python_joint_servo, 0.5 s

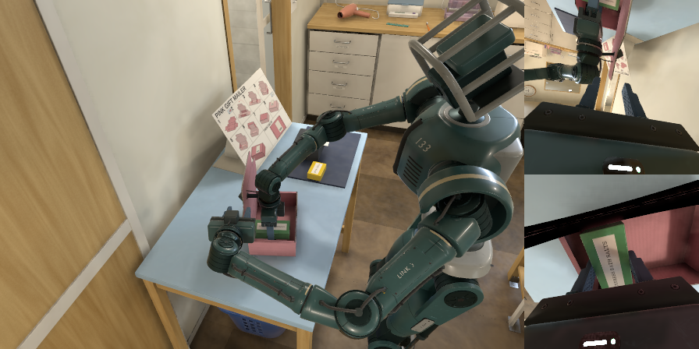R joints 72 0 -88 60 73 -83 54, 509 35 65, -1 -1 -100, 11 -99 1, 56. L joints 61 46 -54 72 133 -70 106, 565 169 276, 10 -94 -33, 99 10 0, 40. Torso joints 456. Base. Camera 317 850 1019, 19 -74 -65, -98 -20 -6
right.servo_j([1.258, 0.004, -1.533, 1.039, 1.281, -1.457, 0.939])
right.gripper.move(0.056)
left.servo_j([1.073, 0.799, -0.934, 1.255, 2.322, -1.225, 1.843])
left.gripper.move(0.040)
torso.move(0.456)
base.move(0.000, 0.000, 0.000)

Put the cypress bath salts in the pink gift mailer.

right.servo_j([1.187, -0.039, -1.553, 0.934, 1.239, -1.383, 0.894])
right.gripper.move(0.071)
